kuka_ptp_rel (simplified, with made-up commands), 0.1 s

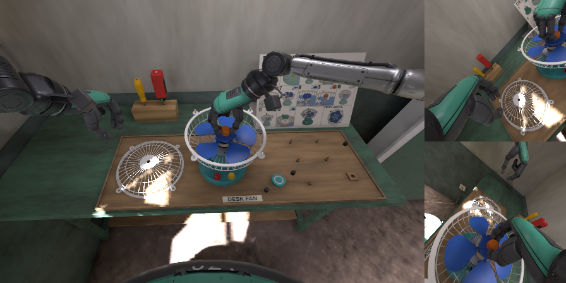R joints 88 40 -97 94 111 -51 -42, 467 -39 1033, 1 0 -100, 8 100 0, 22, tips 15 27 125, 23 63 125, 6 65 125, -10 40 64, -21 39 58. L joints 63 86 -64 133 64 -60 40, 410 253 1090, 0 0 -100, -98 22 0, 23, tips 15 -28 124, 24 -66 125, 7 -65 126, -10 -40 66, -21 -39 60. Torso joints 373. Base. Head 0 49. Camera 87 -1 1428, 64 0 -77, 0 -100 0

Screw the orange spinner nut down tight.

R: PTP_REL {A1 1.18, A2 0.86, A3 -1.66, A4 1.87, A5 -2.23, A6 2.69, A7 5.52}
R: GRIP(7.0)
R: SET_thumb({thumb_x 0.1, thumb_y 1.2, thumb_z -0.3})
R: SET_index({index_x 0.5, index_y -1.6, index_z -0.6})
R: SET_middle({middle_x 0.1, middle_y -1.9, middle_z -1.3})
R: SET_ring({ring_x 0.0, ring_y -0.1, ring_z -0.9})
L: PTP_REL {A1 -0.01, A2 -0.08, A3 -0.02, A4 0.01, A5 -0.09, A6 -0.06, A7 0.07}
L: GRIP(22.4)
